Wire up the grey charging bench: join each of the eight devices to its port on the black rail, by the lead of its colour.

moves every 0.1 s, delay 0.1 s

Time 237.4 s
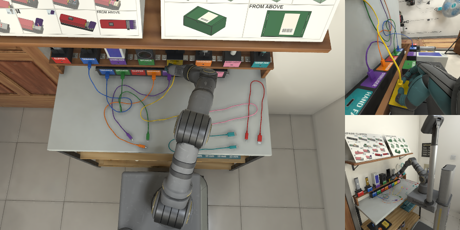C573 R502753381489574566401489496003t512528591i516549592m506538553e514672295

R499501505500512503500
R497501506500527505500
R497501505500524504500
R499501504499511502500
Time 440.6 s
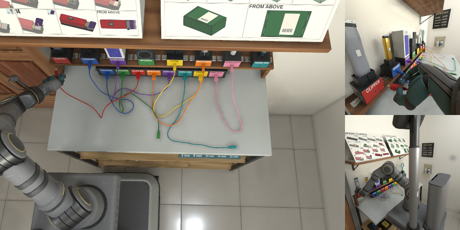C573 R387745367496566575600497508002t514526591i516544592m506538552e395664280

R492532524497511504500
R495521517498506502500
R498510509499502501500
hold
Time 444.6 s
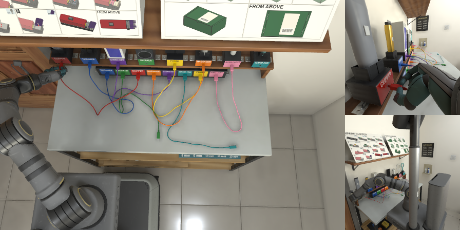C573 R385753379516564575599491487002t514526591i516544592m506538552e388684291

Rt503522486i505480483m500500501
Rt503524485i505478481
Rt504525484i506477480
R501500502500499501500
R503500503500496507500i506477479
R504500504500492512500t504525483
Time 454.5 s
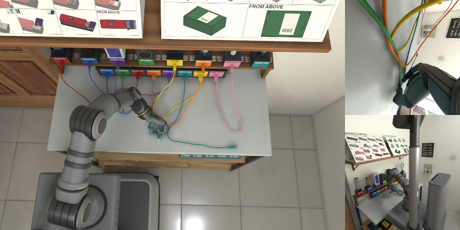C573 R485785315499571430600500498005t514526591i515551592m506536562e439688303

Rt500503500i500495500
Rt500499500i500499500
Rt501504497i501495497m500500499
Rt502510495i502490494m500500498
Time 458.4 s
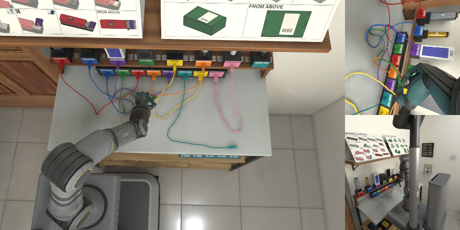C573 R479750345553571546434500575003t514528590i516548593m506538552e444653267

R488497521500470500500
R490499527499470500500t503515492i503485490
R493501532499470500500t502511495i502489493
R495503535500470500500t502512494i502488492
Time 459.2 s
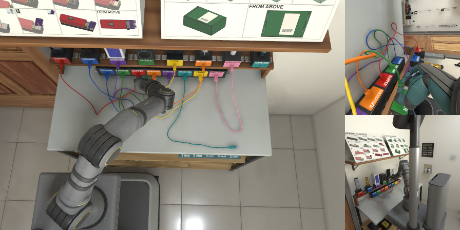C573 R472752368507571570400500510003t514527591i515548593m506538552e456671285

R499504519501492500500
hold
R500500503t502515492i503485490
Rt502510495i502489494
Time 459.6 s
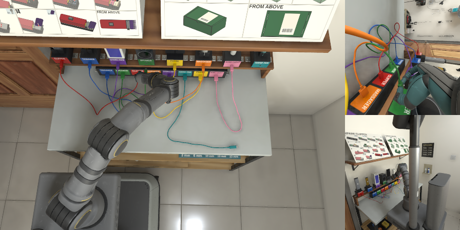C573 R472753373502571570400500502003t514527591i516548593m506538552e458676288

Rt501508496i501491495
hold
hold
hold
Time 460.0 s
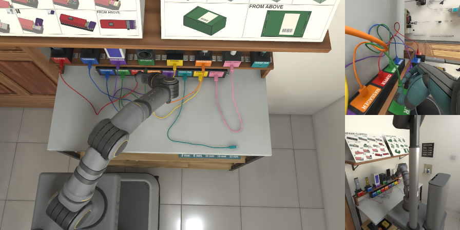C573 R472753373502571571400500503003t514527591i515548593m506538552e458676288

hold
R501500505496500503500
R501500510493500507500
R501500512492501509500
R501500511493501508500
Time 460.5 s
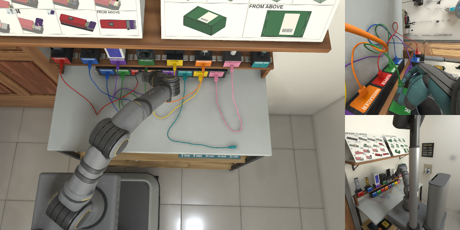C573 R472753375498575566400495503003t514527591i515548593m506538552e458681291

R500500509495501505500
R500500508
R500499505499500501500
R501499503
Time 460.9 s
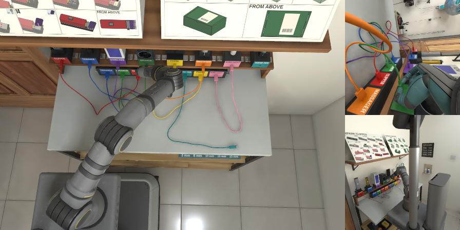C573 R472753378494578562401489504003t514527591i515548593m506538552e459686293

hold
hold
R500500500
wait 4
R499500500
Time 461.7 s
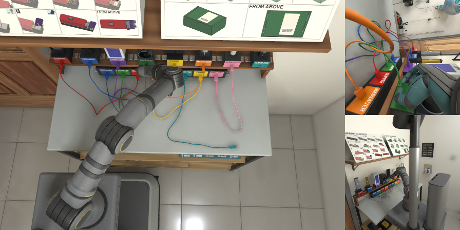C573 R472753379494579562401489504003t514527591i515548593m506538552e459687293

hold
hold
hold
R499500499500500499500
R499500498500499498500
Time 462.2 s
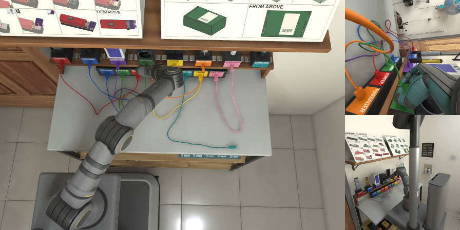C573 R472753379494579562401489504003t514527591i515548593m506538552e459686293

R499500499500499498500
hold
R500500500
hold
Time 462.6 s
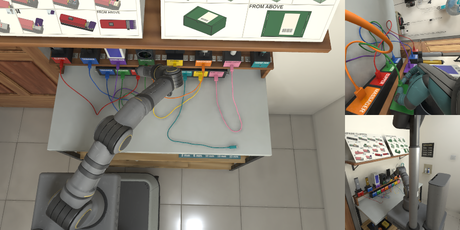C573 R472753378495579562400491503003t514527591i515548593m506538552e459686293

hold
R500500500500499499500
R501500501500499498500
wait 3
R500499502
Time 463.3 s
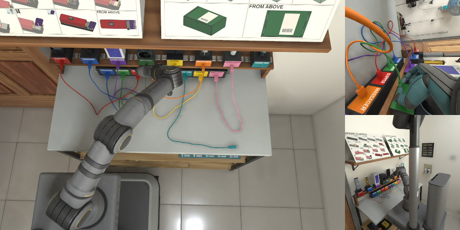C573 R472753379496579561400492502003t514527591i515548593m506538552e458686293

R500499503
R500500503
R500500504
R500500504
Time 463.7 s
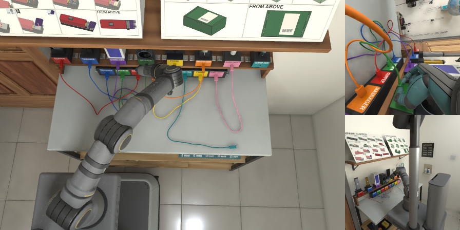C573 R472753379495579561400492502003t514527590i515548593m506538552e458687294

Rt500509496i502491495
Rt500511495i502489493
Rt500513494i502488492
Rt501514494i501487492
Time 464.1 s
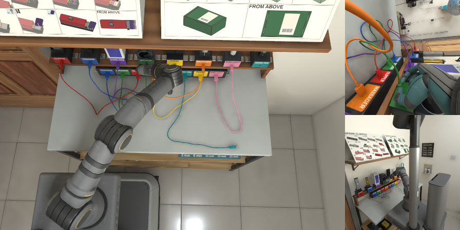C573 R472753380496579562400493503003t513527590i520547592m506538552e458688294

R498500501t502516492
Rt503517491i500486490
Ri502484490
Ri503484489
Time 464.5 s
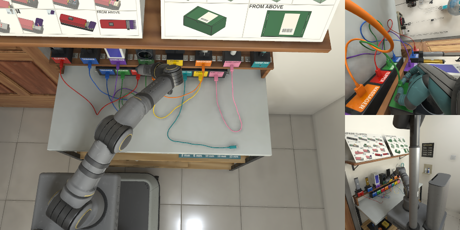C573 R472753380496579562400493502003t513527591i515548593m506538552e458687294

hold
hold
hold
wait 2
Rt503519489i503482487m500500501
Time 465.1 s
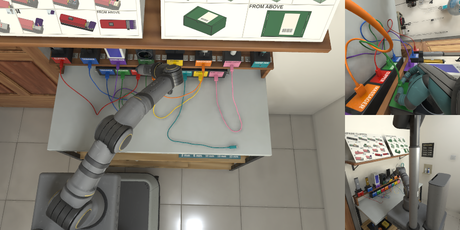C573 R472753380496579562400493502003t513527591i516548593m506538553e458687294

Rt504524485i504478482
Rt505525484i505477481
R500500502500498500500t505525483
R501500503500492499500
R502501504500486497500
R502501504500488497500
R500501504500496499500
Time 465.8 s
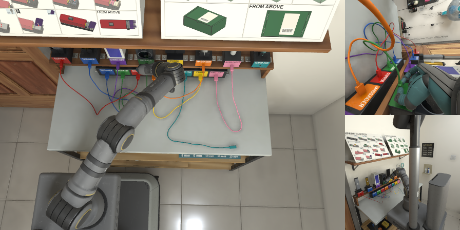C573 R473753380490579561401495491003t513527591i516548593m506538553e460695296

R497500505500511503500
R494500505501525505500
R494501504500525505500
hold
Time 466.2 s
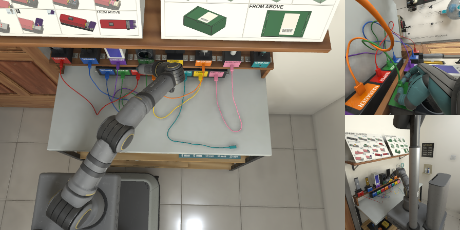C573 R472753381498578562401491508003t513527591i516548593m506538553e457685293

R500501502500497500500
R503500503500481496500
R504501502500474494500
R503501502499480495500
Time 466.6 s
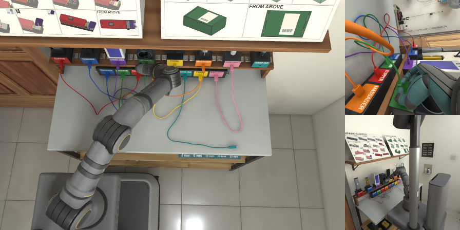C573 R472753381494578562400492500003t513528591i515548593m506538553e459692296

R501501502500494498500
R498501503500511502500
R496501504500525506500e495460488
R495501503500524506500
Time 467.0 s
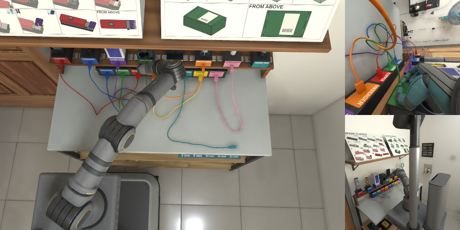C573 R472753381494578562400493498003t514528591i515548593m506538553e459689295

R496501503500514503500
R499501503500497499500
R502500503500481496500
R504501503499473494500
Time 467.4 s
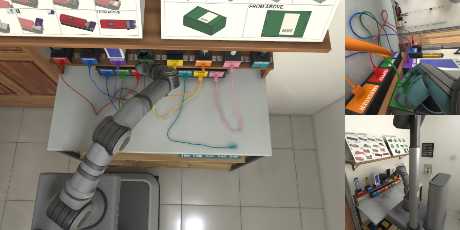C573 R472753381499578562401491510003t513528591i515548593m506538553e459687294

R503501503499480495500
R501501503500494498500
R498501504500512503500
R496501504500525506500
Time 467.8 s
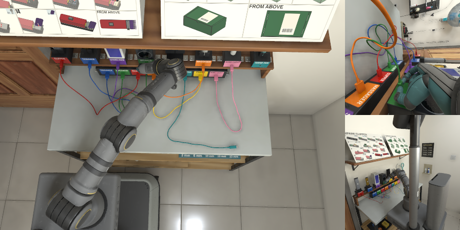C573 R472753381490579561401495491003t515528591i515549593m506538553e460694296

R495501503500524505500i506476479
R497501503500514503500
R499501504500500500500
R501501504500489499500
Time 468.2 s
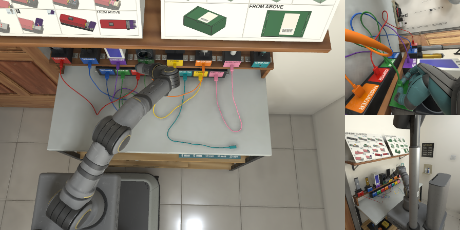C573 R472753381501578562402489515003t513528591i516548593m506538553e458684293

R501501503500487498500
R501501503500491499500
hold
hold
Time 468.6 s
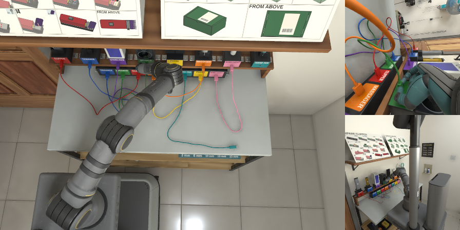C573 R472753381494578562400491502003t514528591i515548593m506538553e459690295

hold
R500500501
R500499499
hold
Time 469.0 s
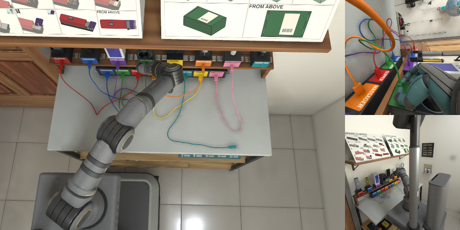C573 R472753381494578562400491502003t514528591i515548593m506538553e459690295

hold
Rt503521487i505479483m500500499
Rt502518490i504482487m500500498
Rt501513493i503486490
Rt500507497i501492496m500500499
Rt501500500i500499500m500500501
Rt500499500i500501500
Rt500498500i500502500
Ri500503500m500500501
Rt500497500i500503500
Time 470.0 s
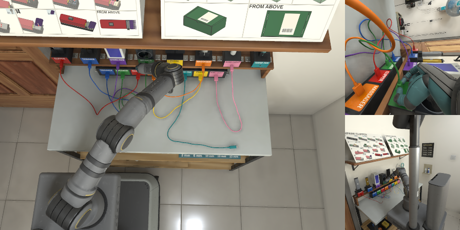C573 R472753381494578562400491501006t514525591i515550593m506538553e459689294

Rt500493501i499509499m500499504
Rt500495499i499508498m500498506
Rt500497499m500498506
Ri500502499m500500505
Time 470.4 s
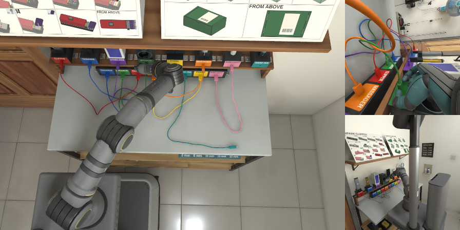C573 R472753381494578562400491501015t514520590i514558592m506536558e459689294

R500494494m500501504
R501484483i500499500
R500474471499502500500
R499469461499505502500
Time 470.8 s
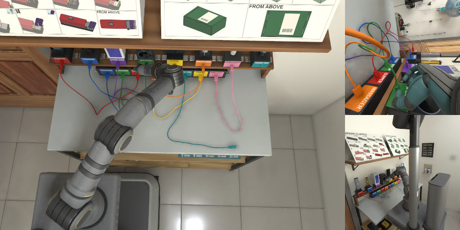C573 R472748376494578562400491502015t514520590i514558592m506537562e458681291

R497472461497512505500e491452468
R496480469496521509500t500501500
R496487478495527512500
R497491483495530514500
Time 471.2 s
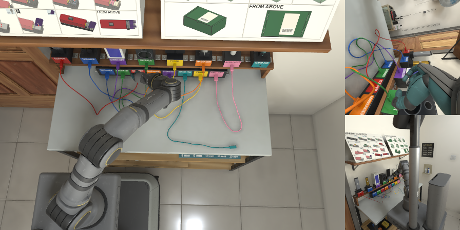C573 R472740363501581559405482527014t514520590i514558592m506537562e454665280

R498492485496531515500
R499493486497531515500
R500494487498531515500
R502494490499531515500
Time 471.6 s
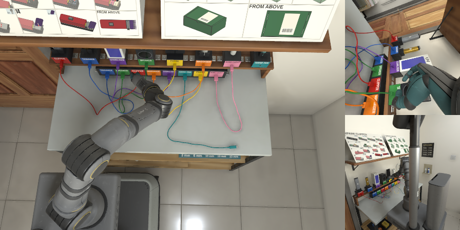C573 R471737358508584554429467562014t514521590i514558592m506537562e449656271

R503495493499531515500
R504495496500530515500
R504496498501530515500
R505497500503530515500
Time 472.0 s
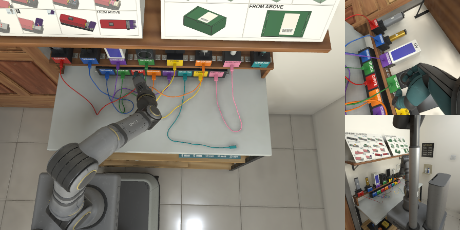C573 R473735355512586549467457584014t514521590i514558592m506537562e444652266

R503497501503531515500
R501498501504531515500
R498498500505531515500
R495499499506531515500
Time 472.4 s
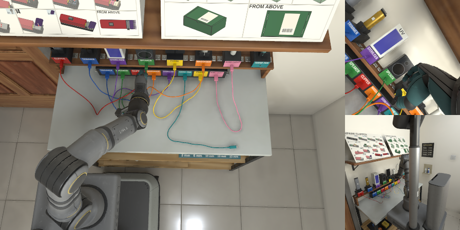C573 R473735355514586548512450586014t514521590i514558592m506537562e439650264

R491499498506531515500
R487500496507531514500
R484501494507531514500
R483501493508532514500
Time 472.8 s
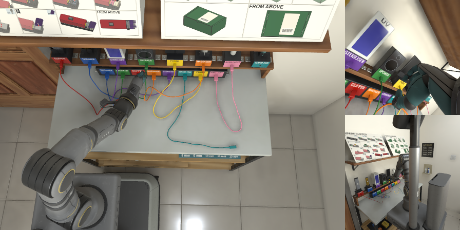C573 R468734354517585550553449568014t514521590i514558592m506537562e432649264

R482502491508532513500
R481503490509532513500
R480504488509531512500
R480504486510531512500
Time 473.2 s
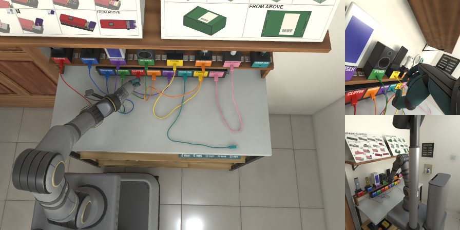C573 R461735350523583551583455535014t514521590i514558592m506537562e427649265

R480504484511532512500
R481504482512532511500
R482504480512532510500
R484504478512531509500
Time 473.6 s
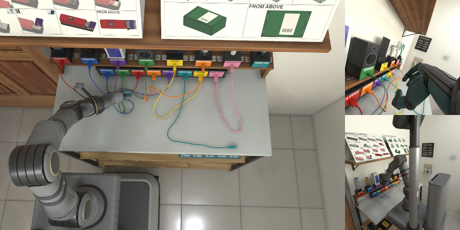C573 R454737343533579552594466492014t514521590i514558592m506537562e424650269

R486504473513531509500
R489504467513532508500
R491504465514532507500
R492504465514532506500
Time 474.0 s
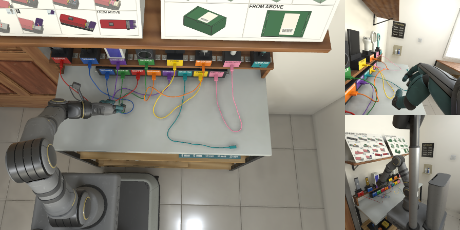C573 R449738331545574549585481450014t514521590i514558592m506537562e422651271

R491505470514531505500
R491504477512528503500
R492504484510523502500
R493503489508518502500
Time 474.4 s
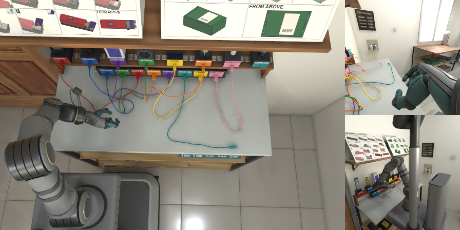C573 R446739321558570542562495422014t514521590i514558592m506537562e421652273

R496502494506512501500
hold
hold
R501500500
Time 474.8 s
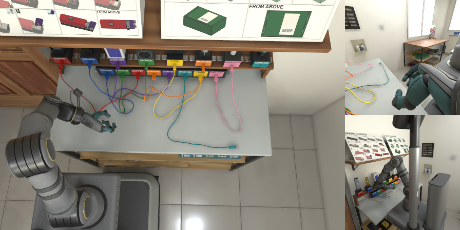C573 R445740319562568539553500415014t514521590i514558592m506537562e420653274

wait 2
B500495500
B500486500
B499476500
B499467499
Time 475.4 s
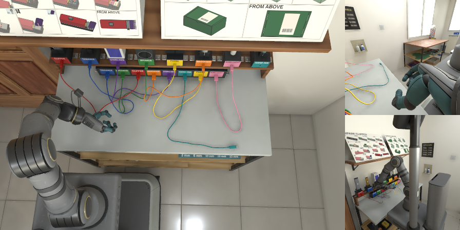C573 R448740319562568539553500415014t514521590i514558592m506537562e426653274

B499458499
B499450499
B499444499
B499439499
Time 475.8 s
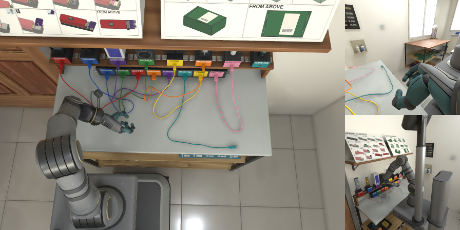C573 R468740318562568539553500415014t514521590i514558592m506537562e447653273

B499435499
B499432499
B498431499
B498432499
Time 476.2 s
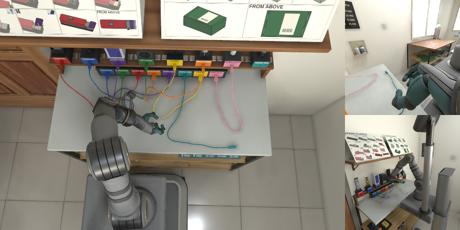C573 R497740318562568539553500415014t514521590i514558592m506537562e476653272

B498434499
B499437499
B499441499
B499447499
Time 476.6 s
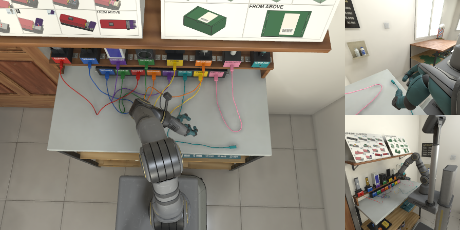C573 R526740316562568539553500415014t514521590i514558592m506537562e504653271

B499454499
R499499500 B499463499
B499472500
B500481500
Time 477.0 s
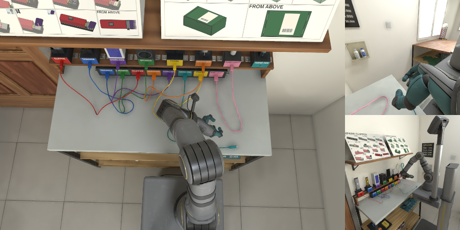C573 R545740315562568539552500415014t514521590i514558592m506537562e521653270

B500490500
hold
hold
hold
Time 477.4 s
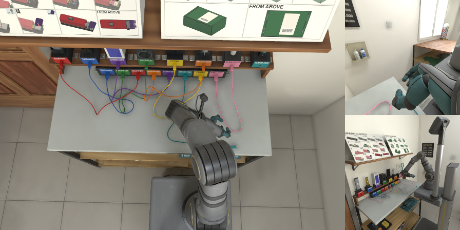C573 R548740315562568539552500415014t514521590i514558592m506537562e523653270

hold
R504503504500493500500
R506507510500486500500
R505510524500479500500
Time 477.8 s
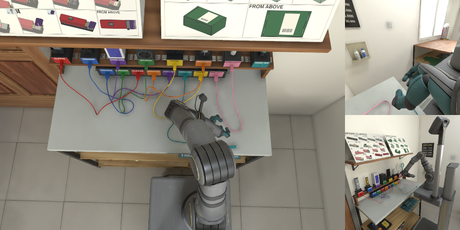C573 R549741316561568542557500418014t514521590i514558592m506537562e523652269

R503511538500475500500
R503511548500473500500
R505510550500473500500
R511510545500472501500
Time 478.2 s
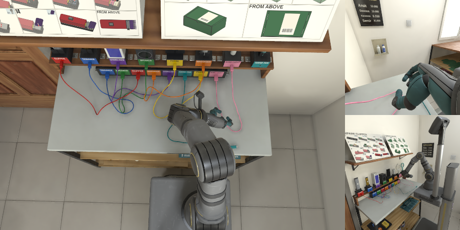C573 R549745331545568558580499440014t514521590i514558592m506537562e524654273

R517510537500471501500
R527510527501470500500
R535509520501470500500
R545509510500470500500
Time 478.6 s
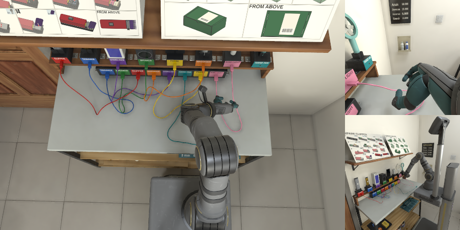C573 R556749345520568571596500473014t514521590i514558592m506537562e528654273

R552509500500471500500
R555509489500472500500e538499489
R555509482500474501500e545502486
R552509475499474501500
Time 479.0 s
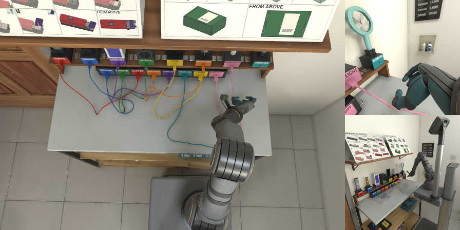C573 R574752345493568573599499510014t514521590i514558592m506537562e541654270

R547509470500474501500
R539509466500473500500
R529509464500472500500
R516509465500471500500
